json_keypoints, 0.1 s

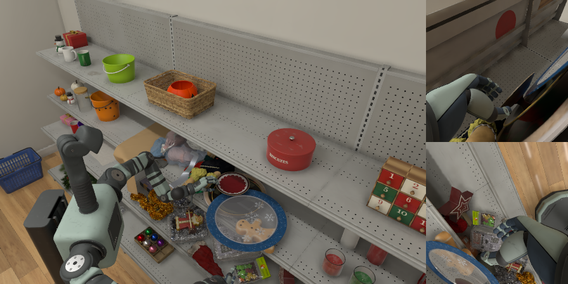R 587 -84 922, 55 83 -13, -7 -11 -99, 44, tips 13 11 104, 17 67 105, 3 68 105, -11 68 102. L 532 406 943, 84 26 -48, -46 -13 -88, 32, tips 13 -17 104, 18 -62 105, 3 -62 105, -10 -62 102. Camera 482 -791 2079, 3 82 -58, 100 -4 0
{"right": {"points": [521.1, -183.3, 938.2, 589.0, -80.5, 954.0, 584.4, -87.6, 890.6], "thumb": [12.7, 11.0, 104.5], "index": [17.3, 67.3, 105.2], "middle": [3.2, 68.0, 104.9], "ring": [-10.5, 67.8, 101.9]}, "left": {"points": [431.5, 374.8, 1001.1, 519.9, 402.6, 920.6, 544.1, 409.3, 966.4], "thumb": [12.8, -17.2, 104.2], "index": [18.1, -61.9, 105.2], "middle": [3.0, -62.1, 105.4], "ring": [-10.4, -61.9, 102.4]}}

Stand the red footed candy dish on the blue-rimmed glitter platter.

{"right": {"points": [520.7, -183.4, 938.9, 588.7, -80.7, 954.7, 584.1, -87.7, 891.5], "thumb": [12.6, 11.5, 104.5], "index": [17.3, 67.6, 105.2], "middle": [3.3, 68.1, 104.9], "ring": [-10.5, 68.0, 101.9]}, "left": {"points": [449.6, 380.4, 993.7, 538.1, 408.3, 913.3, 562.2, 415.0, 958.9], "thumb": [13.0, -17.1, 104.2], "middle": [3.0, -61.1, 105.4], "ring": [-10.4, -60.9, 102.4]}}
